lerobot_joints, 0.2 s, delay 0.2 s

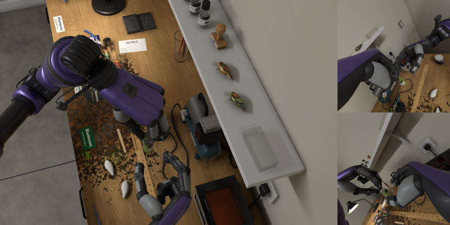R joints 57 12 -67 112 5 -36 137, 650 311 247, -7 100 0, 100 7 0, 65, tips 27 36 218, 41 128 219, 11 127 219, -17 71 116, -37 69 105. L joints 64 53 -14 120 85 -99 12, 643 392 306, 10 -7 -99, -77 63 -13, 6, tips 27 -65 217, 41 -96 219, 11 -98 219, -17 -74 98, -38 -73 89. Torso joints 409. Camera 544 -145 1366, 16 48 -86, 96 -29 1
{"right_j1.pos": 57.4, "right_j2.pos": 11.8, "right_j3.pos": -67.2, "right_j4.pos": 111.8, "right_j5.pos": 4.9, "right_j6.pos": -36.3, "right_j7.pos": 137.3, "right_grip.pos": 39, "right_thumb_x.pos": 26.5, "right_thumb_y.pos": 36.1, "right_thumb_z.pos": 217.9, "right_index_x.pos": 41.3, "right_index_y.pos": 127.6, "right_index_z.pos": 219.4, "right_middle_x.pos": 10.6, "right_middle_y.pos": 127.2, "right_middle_z.pos": 219.2, "right_ring_x.pos": -17.5, "right_ring_y.pos": 70.6, "right_ring_z.pos": 115.7, "right_little_x.pos": -37.0, "right_little_y.pos": 68.5, "right_little_z.pos": 104.7, "left_j1.pos": 63.7, "left_j2.pos": 52.9, "left_j3.pos": -13.9, "left_j4.pos": 119.9, "left_j5.pos": 85.1, "left_j6.pos": -99.4, "left_j7.pos": 11.6, "left_grip.pos": 4, "left_thumb_x.pos": 26.8, "left_thumb_y.pos": -65.0, "left_thumb_z.pos": 217.2, "left_index_x.pos": 41.4, "left_index_y.pos": -96.1, "left_index_z.pos": 219.0, "left_middle_x.pos": 11.3, "left_middle_y.pos": -98.1, "left_middle_z.pos": 218.8, "left_ring_x.pos": -17.1, "left_ring_y.pos": -74.3, "left_ring_z.pos": 98.0, "left_little_x.pos": -38.5, "left_little_y.pos": -73.5, "left_little_z.pos": 88.7, "t1.pos": 408.7}

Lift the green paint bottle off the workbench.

{"right_j1.pos": 57.5, "right_j2.pos": 10.2, "right_j3.pos": -67.5, "right_j4.pos": 110.5, "right_j5.pos": 4.3, "right_j6.pos": -36.5, "right_j7.pos": 137.3, "right_grip.pos": 34, "right_thumb_x.pos": 26.6, "right_thumb_y.pos": 41.6, "right_thumb_z.pos": 217.9, "right_index_x.pos": 41.3, "right_index_y.pos": 123.1, "right_index_z.pos": 219.4, "right_middle_x.pos": 10.6, "right_middle_y.pos": 122.7, "right_middle_z.pos": 219.2, "right_ring_x.pos": -17.9, "right_ring_y.pos": 70.2, "right_ring_z.pos": 115.4, "right_little_x.pos": -36.3, "right_little_y.pos": 68.0, "right_little_z.pos": 104.3, "left_j1.pos": 64.9, "left_j2.pos": 53.3, "left_j3.pos": -15.4, "left_j4.pos": 118.4, "left_j5.pos": 86.4, "left_j6.pos": -99.6, "left_j7.pos": 11.9, "left_grip.pos": 0, "left_thumb_x.pos": 27.7, "left_thumb_y.pos": -80.8, "left_thumb_z.pos": 212.1, "left_index_x.pos": 39.7, "left_index_y.pos": -88.7, "left_index_z.pos": 216.5, "left_middle_x.pos": 10.8, "left_middle_y.pos": -90.6, "left_middle_z.pos": 215.5, "left_ring_x.pos": -17.4, "left_ring_y.pos": -74.7, "left_ring_z.pos": 97.6, "left_little_x.pos": -37.6, "left_little_y.pos": -72.7, "left_little_z.pos": 88.8, "t1.pos": 408.3}
